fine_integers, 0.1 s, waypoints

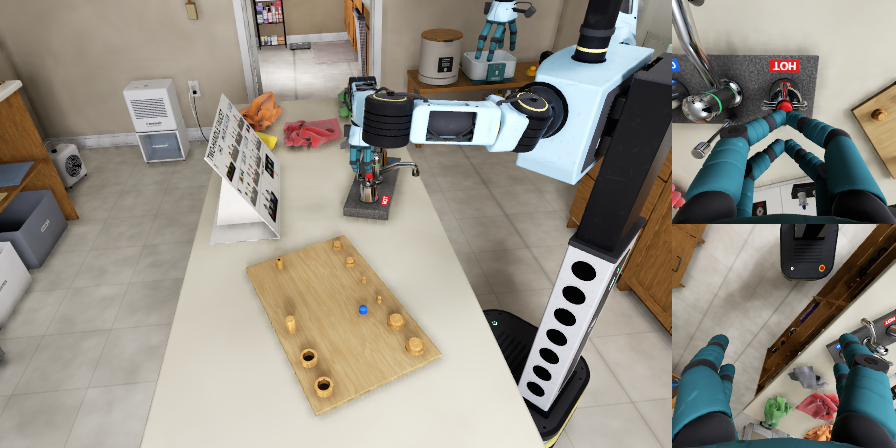R 363 -193 368, 0 0 -100, 0 100 0, 112, tips 19 -66 131, 19 66 131, -19 66 131, -19 -66 131. L 471 266 137, 0 0 -100, -52 85 0, 0, tips 18 7 130, 19 -4 131, -19 -5 131, -19 6 131. Base. Camera -259 1073 767, 58 -55 -61, -71 -70 -4
36287,-19293,36844,6,-31401,-21,11170,1858,-6587,13115,1857,6572,13120,-1857,6572,13121,-1857,-6572,13121,47130,26571,13747,8564,-30225,18,0,1820,737,13031,1857,-400,13052,-1857,-490,13107,-1857,637,13077,0,0,0

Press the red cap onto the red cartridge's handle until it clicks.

36312,-19294,36836,2,-31411,-27,11170,1858,-6583,13116,1857,6567,13122,-1857,6567,13122,-1857,-6567,13122,47130,26574,13119,8565,-30222,18,0,1819,218,12793,1857,497,12587,-1857,524,12603,-1857,-427,12610,5,-15,2
